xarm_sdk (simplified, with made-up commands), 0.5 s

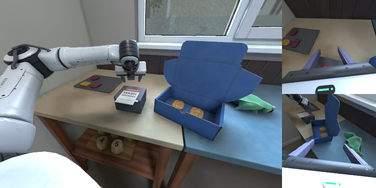R 530 -210 226, 35 71 -61, 90 -44 0, 128. L 541 387 117, 57 47 -68, 63 -78 -1, 74. Base. Head 34 33. Camera 144 50 350, 69 48 -54, 57 -82 0
right.set_servo_cartesian([529.5, -209.7, 226.0, -179.8, -52.2, 63.7])
right.set_gripper_position(850)
left.set_servo_cartesian([540.6, 387.1, 117.4, -179.5, -47.3, 38.7])
left.set_gripper_position(494)
base.move(0.0, 0.0, 0.0)
head.move(34.4, 32.7)

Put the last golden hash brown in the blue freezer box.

right.set_servo_cartesian([529.5, -209.5, 225.9, -179.8, -52.2, 63.7])
left.set_servo_cartesian([509.4, 534.3, 105.1, -178.9, -49.4, 58.7])
base.move(-0.2, 0.1, 0.0)
